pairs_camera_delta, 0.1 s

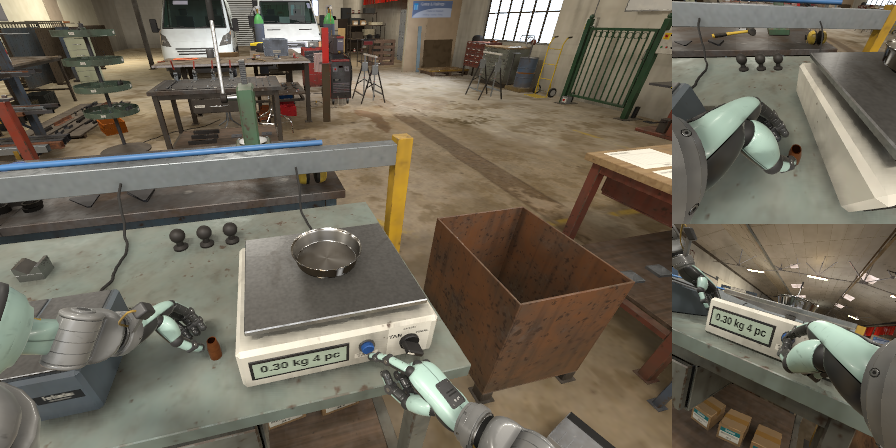R 95 297 572, -56 43 71, -29 -90 32, 0, tips 33 78 95, 29 110 121, 6 40 64, -10 38 59. L -266 218 619, 54 63 55, 34 43 -83, 34, tips 15 -24 124, 21 -72 125, 4 -73 125, -12 -73 121. Camera 578, -1 -84 -54

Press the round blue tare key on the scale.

R: position x=-2 y=-4 z=+7 rotation rx=+0.0 ry=+0.1 rz=+0.0 grip=+1 thumb thumb_x=+0 thumb_y=+0 thumb_z=+0 middle middle_x=+0 middle_y=+0 middle_z=+0 ring ring_x=+0 ring_y=+0 ring_z=+0 | L: position x=+9 y=+12 z=+10 rotation rx=+0.0 ry=-0.3 rz=+0.3 grip=+1 thumb thumb_x=+0 thumb_y=+2 thumb_z=+0 index index_x=+0 index_y=+0 index_z=+0 middle middle_x=+0 middle_y=+1 middle_z=+0 ring ring_x=+0 ring_y=+0 ring_z=+0
